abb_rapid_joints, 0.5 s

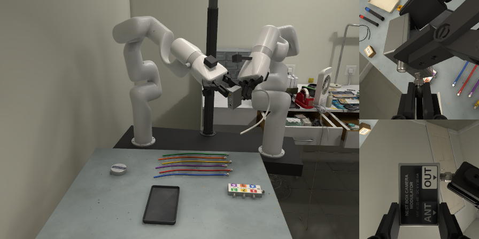R joints 58 -15 -2 130 51 -1 143, 430 101 371, 52 75 -41, -74 63 21, 44. L joints 3 -57 17 149 27 43 -47, 390 164 345, 65 -30 -70, -67 -66 -34, 9. Camera 1442 110 665, -91 -16 -38, -17 98 0
T_ROB_R: MoveAbsJ [58.0,-14.5,-2.2,129.6,50.6,-1.1,142.8], vmax, fine, tool0;
T_ROB_R: g_MoveTo 44.1;
T_ROB_L: MoveAbsJ [3.5,-57.2,16.9,148.9,27.2,43.2,-47.2], vmax, fine, tool0;
T_ROB_L: g_MoveTo 8.7;

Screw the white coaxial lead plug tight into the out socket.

T_ROB_R: MoveAbsJ [58.0,-14.6,-2.3,129.5,50.6,-0.8,142.7], vmax, fine, tool0;
T_ROB_R: g_MoveTo 34.4;
T_ROB_L: MoveAbsJ [6.4,-43.5,-2.3,140.9,45.6,62.3,-32.6], vmax, fine, tool0;
T_ROB_L: g_MoveTo 19.8;
